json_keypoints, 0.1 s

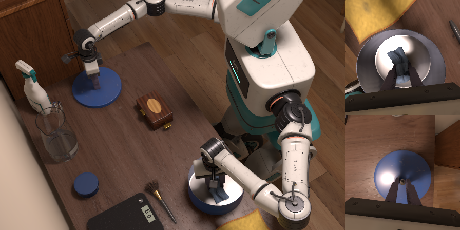R 609 -291 33, 0 0 -100, 0 -100 0, 23. L 295 262 23, -8 1 -100, 98 -17 -8, 33. Base. Camera 592 889 1523, -13 -53 -84, -96 28 -3
{"right": {"points": [609.6, -291.0, 152.8, 609.1, -269.6, 32.8, 609.2, -312.4, 32.8]}, "left": {"points": [304.8, 260.8, 142.4, 321.2, 257.5, 20.6, 269.1, 266.8, 24.9]}, "base": [0.0, 0.0, 0.000]}

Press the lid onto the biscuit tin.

{"right": {"points": [609.6, -291.0, 153.0, 609.1, -281.0, 33.0, 609.2, -301.0, 33.0]}, "left": {"points": [304.7, 260.8, 142.5, 340.5, 254.0, 19.2, 249.8, 270.2, 26.6]}, "base": [-0.1, -0.1, 0.000]}
